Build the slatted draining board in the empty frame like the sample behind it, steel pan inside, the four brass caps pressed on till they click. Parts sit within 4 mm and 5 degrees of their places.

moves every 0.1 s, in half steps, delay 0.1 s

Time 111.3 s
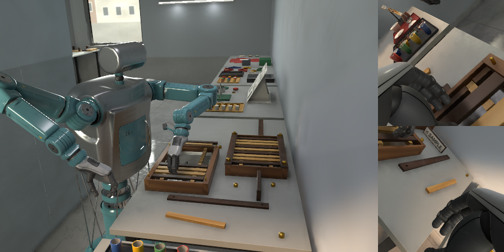C519 R426646489500600500600500509031t515524624i524570625m506570625e343559502 L480653555499600504518497598027t514476624i523434625m506434625e518599640

R573518500500462500500 L548474556498468500500
R573518500500462498500 L549484560498464498500
R572518498498462498500 L549488560500464498500e505486570
R572518498498462500500 L548488558500464500500e501486567
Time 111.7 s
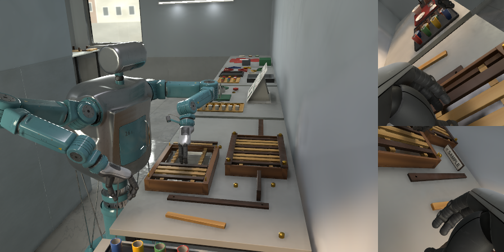C519 R442650488500600500593500537031t515524624i524570625m506570625e352575487 L491649567499600502492498600025t515474624i523433625m506433625e520596655

R573516500500462500500 L548488558500464500500
R573518500500462500500 L550490559500464498500
R572518498500462500500 L550488559500462498500
R572518498500462500500 L548488558500462500500
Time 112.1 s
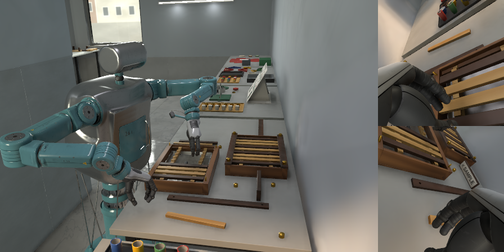C519 R457654488500600501579499561031t515524624i524570625m506570625e367608479 L501646580499600501464499593025t515474624i523433625m506433625e519595670

R573518502498462500500 L550488559500464500500
R573518504498462500500 L550490559500464498500
R573518502500462500500 L548490558500464498500e483490556
R573518500500462500500 L548488558500466498500e481488555
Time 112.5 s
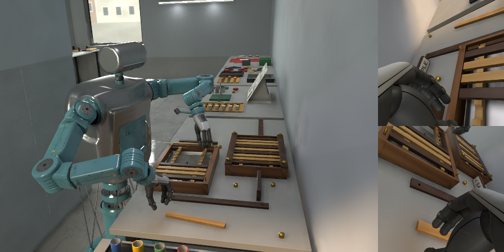C519 R473658488500600501558499581031t515524624i524570625m506570625e391623480 L512644593500600500441499581025t515474624i523433625m506433625e515594683

R573518500498462500500 L545490553500472498500e480492551
R575518500498464500500 L538492546500484500500
R569518499498472502500 L525494531500492500500
R559516499498484502500 L512498512
